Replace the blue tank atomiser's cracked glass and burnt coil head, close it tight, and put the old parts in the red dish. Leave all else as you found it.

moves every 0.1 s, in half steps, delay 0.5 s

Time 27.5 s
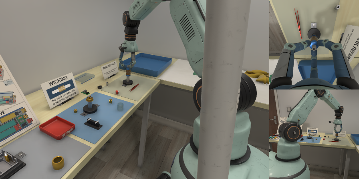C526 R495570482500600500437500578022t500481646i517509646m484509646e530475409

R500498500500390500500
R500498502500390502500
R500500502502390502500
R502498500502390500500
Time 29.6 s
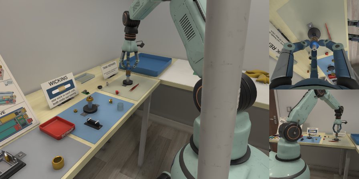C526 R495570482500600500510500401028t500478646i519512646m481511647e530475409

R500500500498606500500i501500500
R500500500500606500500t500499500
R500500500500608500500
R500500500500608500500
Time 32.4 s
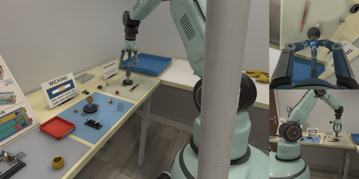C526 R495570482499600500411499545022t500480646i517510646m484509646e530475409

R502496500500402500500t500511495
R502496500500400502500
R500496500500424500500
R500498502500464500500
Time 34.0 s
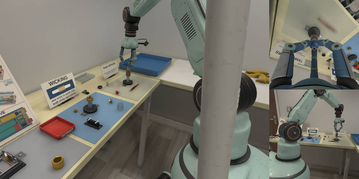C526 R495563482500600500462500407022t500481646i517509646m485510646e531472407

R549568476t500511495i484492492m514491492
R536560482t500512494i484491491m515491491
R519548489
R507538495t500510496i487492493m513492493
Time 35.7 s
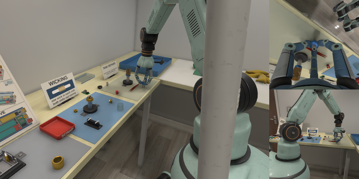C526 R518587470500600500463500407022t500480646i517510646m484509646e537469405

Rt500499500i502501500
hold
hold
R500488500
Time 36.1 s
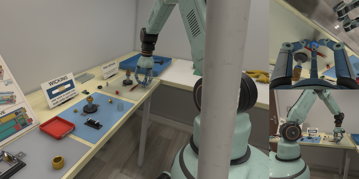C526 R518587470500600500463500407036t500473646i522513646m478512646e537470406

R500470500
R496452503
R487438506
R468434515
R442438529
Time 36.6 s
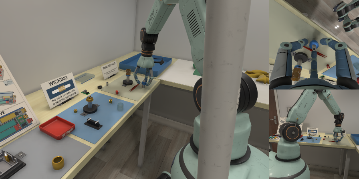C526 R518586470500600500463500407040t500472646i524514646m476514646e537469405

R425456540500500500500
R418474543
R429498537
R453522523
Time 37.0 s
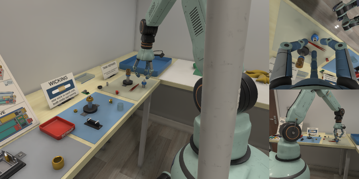C526 R516575471500600500462500407040t500472646i524514646m476514646e538467402

R476532512
R491532505
R498522502
hold
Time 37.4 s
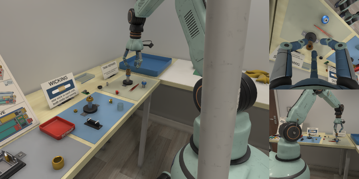C526 R500567480500600500462500407040t500472646i524514646m476514646e533470405

hold
hold
Rt500504500i496498500m504498500
hold
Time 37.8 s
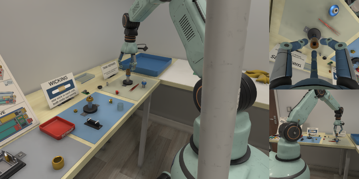C526 R495573482500600500462500407040t500472646i524514646m476514646e529476410

Rt500504500i496498500m504498500
Rt500504500i496498500m504498500
Rt500504500i496498500m504498500
Rt500504500i496498500m504497500
Rt500504500i496498500m504497500
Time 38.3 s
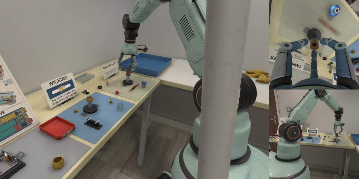C526 R495574482500600500462500407038t500473646i524514646m477514646e529476410

Rt500502500i500500499m500500499
Rt500502499i496497498m505498498
Rt500505497i491495495m509495495
Rt500508496i488493494m512493494
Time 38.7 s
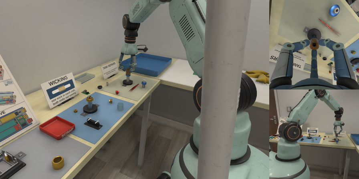C526 R495574482500600500462500407027t500479646i519511647m482511647e529476410

Ri489494495
R500490500
R500472500m510494496
R495458493
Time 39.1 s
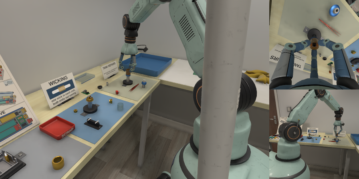C526 R495574482500600500462500407025t500480647i518510646m483510646e529476410

R488454478
R475458455
R461470429
R452480414
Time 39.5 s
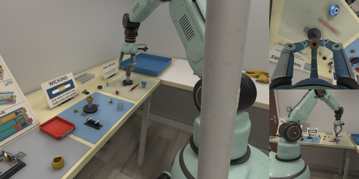C526 R495571482500600500462500407023t500480646i517510646m484509646e530475409

R449488409
R449494407
R447496407
R449498409
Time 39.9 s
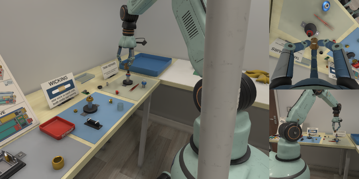C526 R491563475500600501462500407023t500480646i517510646m484509646e530471404

R449500409
R449502409
R449504409
R447506407
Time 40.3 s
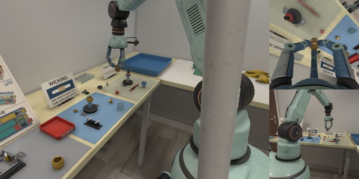C526 R479561455500600501462501407023t500480646i517510646m484509646e530465393

R449506409
R449508409498500500500
R449510409
R450512411
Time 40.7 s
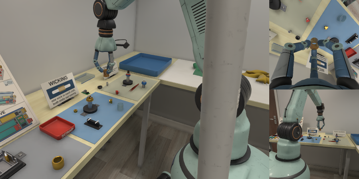C526 R468561435500600501462501407023t500480646i517510646m484509646e530462385

R450514411
R449518409
R450520411
R448524411
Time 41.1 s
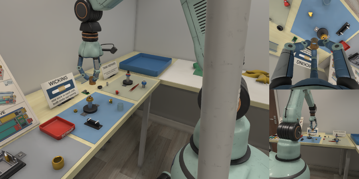C526 R456563414500600501462501407023t500480646i517510646m484509646e527461380

R450530415
R458538424
R467544442
R478544463500500500500
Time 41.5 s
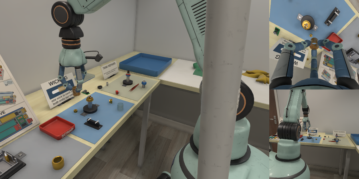C526 R445566394500600501462501407023t500480646i517510646m484509646e521463376

R491536483i491494496m511495495
R497524496
hold
hold
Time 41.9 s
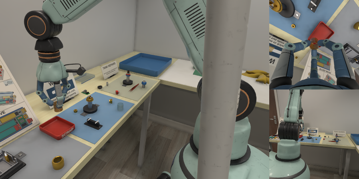C526 R434575375500600501462500407023t500480646i517510646m484509646e510469371

hold
R498510500
R494522503
R494528503
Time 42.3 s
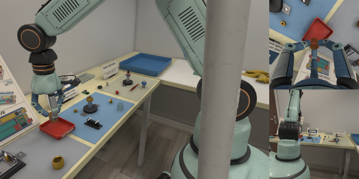C526 R433580373500600501462501407023t500480646i518509646m484510646e507471370

R498528500498500500500
R500524500
R500520500i489495496m509494495
hold
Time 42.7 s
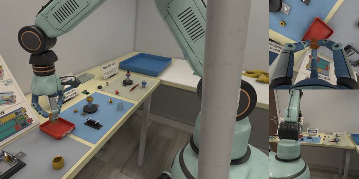C526 R432582373500600501462500407023t500480646i518509646m484510646e505472370

hold
R500500500
hold
hold
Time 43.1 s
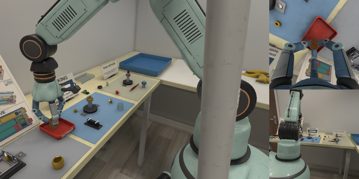C526 R432588374500600500462500407023t500481646i518509646m484510646e503474371

hold
R500502500t500507497i491495496m508495496
Rt500503499i496498499m504498499
R500504500t500499500i501500500m499500500
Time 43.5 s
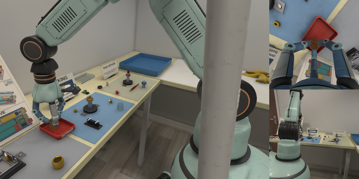C526 R432587374500600500462500407023t500481646i518510646m484510646e503474371

Rt500497500i503501500m498501500
Rt500497500i503502500m497502500
Ri502501500
hold
Rt500499500i501501500m498501500
R500498500
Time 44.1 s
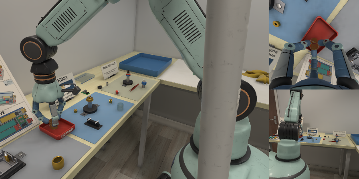C526 R432588374500600500462500407025t500480646i518510647m483510646e503474371

R500482500t500499501
R500462502
R511448517
R522438539
R536444563
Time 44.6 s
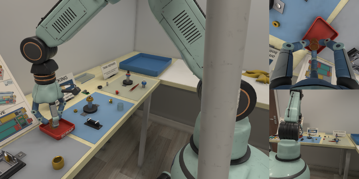C526 R432588374500600500462500407031t500477646i521512647m480512646e503474371

R544456578
R550466587
R552472589
R552478589
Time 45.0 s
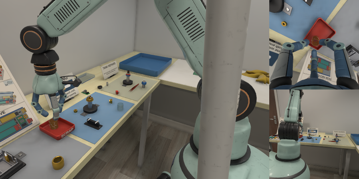C526 R434579376500600500462500407032t500476647i521512647m479512646e506471371

R551480593
R551484593
R553486591
R553488593
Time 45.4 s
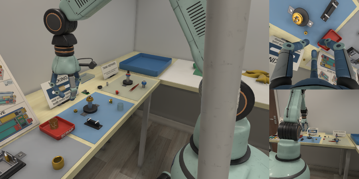C526 R445569396500600499462499407032t500476647i521512647m479512646e519464377

R553490593
R553492595502500500500
R553494593
R553496593
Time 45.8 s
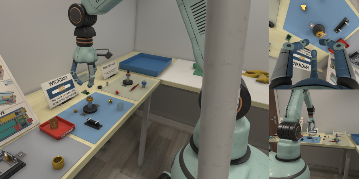C526 R455566414500600499462499407032t500476647i521512647m479512646e524463380

R553496593
R553500595
R553502593
R551506593
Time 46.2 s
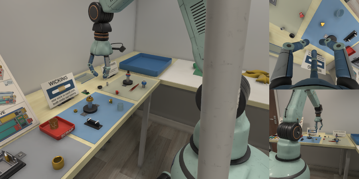C526 R469563437500600499462499407032t500476647i521512647m479512646e528463386

R553510593
R550516589
R547522582
R536532563
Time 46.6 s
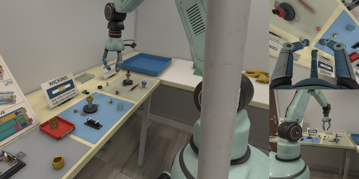C526 R480563457500600499462499407032t500476647i521512647m479512646e529466394

R522540539
R511538517
R503532504
R500520500
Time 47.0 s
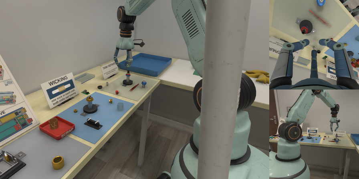C526 R490566475500600499462499407032t500476647i521512647m479512646e530470402

hold
hold
hold
Rt500506500i495497500m504498500
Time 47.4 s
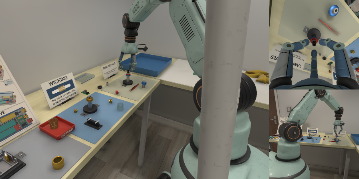C526 R495574482500600500462500407032t500476647i521512647m479512646e529476411

hold
Rt500506500m504498500
Rt500506500i495497500m504498500
Rt500506500i495497500m504498500
Rt500506500i495497500m504497500
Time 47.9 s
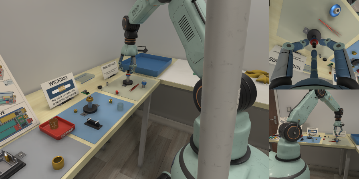C526 R495575482500600500462500407032t500476647i521512647m479512646e529477411

Rt500506500i495497500m504497500
Rt500506500i495497500m504497500
Rt500501499i495497499m504498500
Ri499499499m502499500
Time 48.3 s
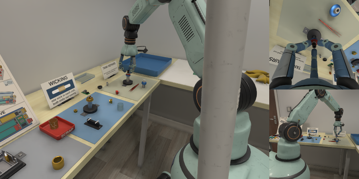C526 R495575482500600500462500407019t500484647i516509647m484510646e529477411

Rt500511494i488493493m510494494
Rt500522489i477487484m522488485
Rt500529482i468482473m531483474
Rm530483475
R498498498i469482473
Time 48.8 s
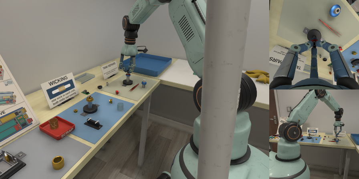C526 R495575482500600500462500407009t500488648i511506648m488507647e529477411

R498492498m529482475
R498486498
R498480498
R498472498500500502500
R499460496
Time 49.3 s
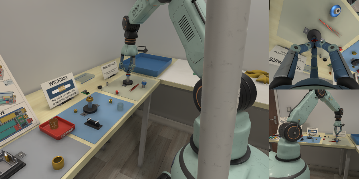C526 R495575482500600500462500407005t500491647i510505647m490507646e529477411

R494458485t500522486i473485479m525484480
R477460453t500518489i477487483m522486484
R461470421
R453480406t500520488i476485482m524487483
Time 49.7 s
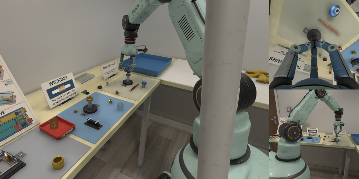C526 R495573482500600500462500407005t500491647i509506646m489506646e529476410

R450490402
R450496400t500522486i474483478m527486479
R452498400t500525484i471481475m530484476
R452500398t500526483i470480474m531484475
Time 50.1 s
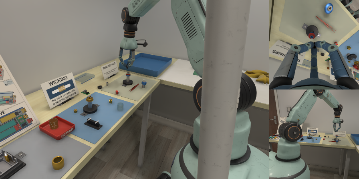C526 R491565475500600500462500407006t500491647i509507646m489505646e530470402

R452502400
R450504400
R450506402
R450506402
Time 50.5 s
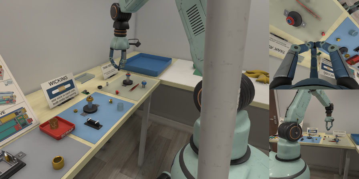C526 R482563456500600501462500407005t500491647i509507646m489505646e530465393

R452508400
R452510400
R452512402
R450514402498500500500
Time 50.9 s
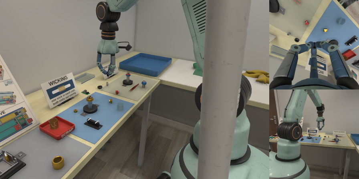C526 R471563434500600501462501407005t500491646i509507646m489505646e531461384

R450516402
R450518402
R450520402t500525483i471479474m532485474
R453526406
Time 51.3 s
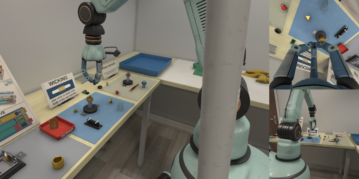C526 R459565409500600501462501407005t500491646i509507646m489505646e528460377

R456532410
R462538423
R473540445500500500500
R486536472t500524484i472480475m530485476
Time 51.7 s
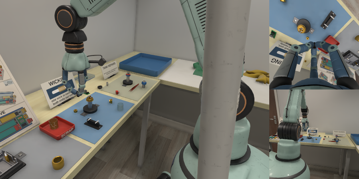C526 R449568390500600501462500407005t500491646i509507646m489505646e523462374

R495528491t500518489i478484483m524489483
R500514500t500518490m524489484
Ri479484483
R500500500
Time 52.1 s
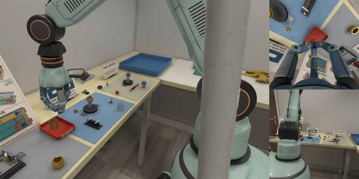C526 R439575371500600500462500407005t500491646i509506646m489506646e513466370

hold
R500504500t500516491i481486486m521491486
R500516500t500514492i484487488m519492488
R500528498t500513493i485488490m517493490
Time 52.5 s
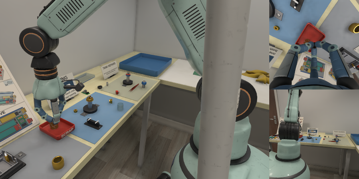C526 R437581367500600501462500407005t500491647i509506646m489506646e509469368

R500534498t500512494i486489491m515493491
R500532500t500511494i486490491
R500528500i485492491m512492492
R500520500t500510495
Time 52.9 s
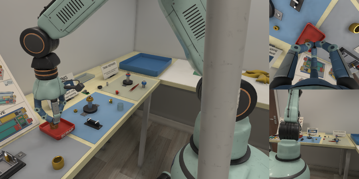C526 R437581367500600500462500407006t500491647i510506646m489506646e509469368

R500512500i485494492m511491493
Rt500512494i483493490m512490492
Ri482492489m513489491
Rt500514493i481492489m514488490
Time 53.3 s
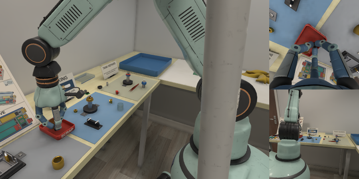C526 R437588367500600500462500407006t500491647i512504647m491508646e506471369

R500500500
hold
hold
hold
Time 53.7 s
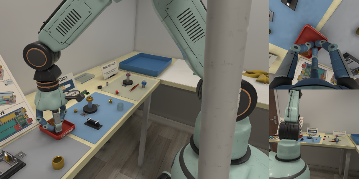C526 R437590367499600500462500407006t500491647i511504647m491508646e505472369

hold
R500500500i480493489m514488490
hold
hold
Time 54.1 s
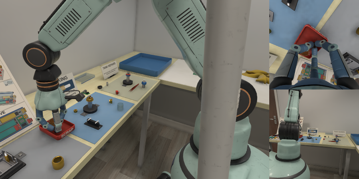C526 R437590367500600500462500407006t500491647i511504647m490507646e505472369

hold
R500502500t500508496i488495494m509492495
R500504500t500501499i498499499m502499499
R502506500t500498500i502501500m499501500
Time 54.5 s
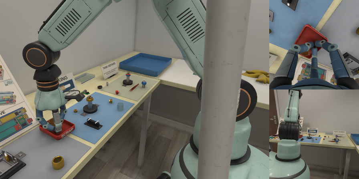C526 R437590367500600500462500407006t500491647i511505647m490507646e505472369

Rt500496500i504502500m497502500
Rt500491500i507504500m494503500
Rt500491500m492503500
Rt500494500i503502500m495502501
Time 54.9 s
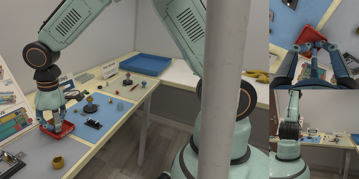C526 R437590367500600500462500407007t500491647i511505647m489507646e505472369

Rt500498500i500501500m499500501
R498500500
Rm502499500
R500492500
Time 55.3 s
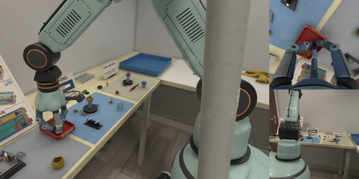C526 R437591367500600500462500407020t500482647i516508647m484510646e504472369

R500472500
R503452506
R507436517
R512432539
